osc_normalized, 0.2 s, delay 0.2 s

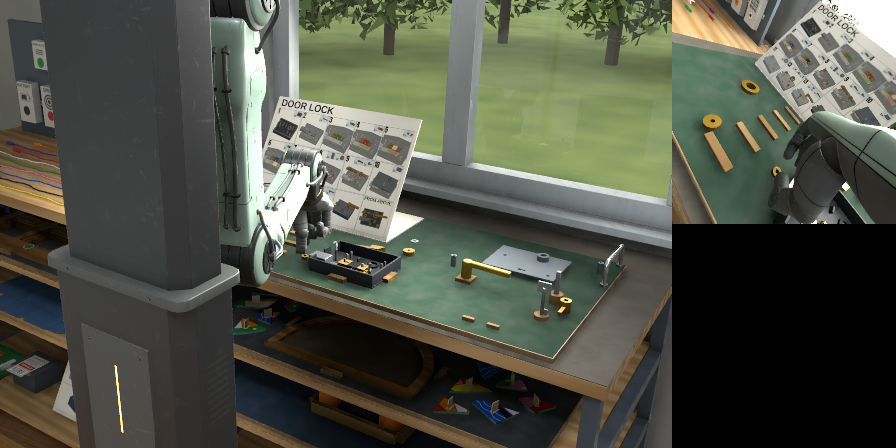R 515 178 35, 0 0 -100, 92 39 0, 12, tips 23 34 129, 24 78 131, 8 52 89, -13 48 80. Base. Camera -799 -758 735, 78 51 -37, 55 -83 1

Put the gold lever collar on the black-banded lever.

[0.000, 0.000, -0.051, 0.000, 0.000, 0.000, 0.79, 0.000, 0.000, 0.000, 0.000, 0.000, 0.000, 0.000, 0.000, 0.000, 0.000, 0.000, 0.000, 0.000, 0.000, 0.000]
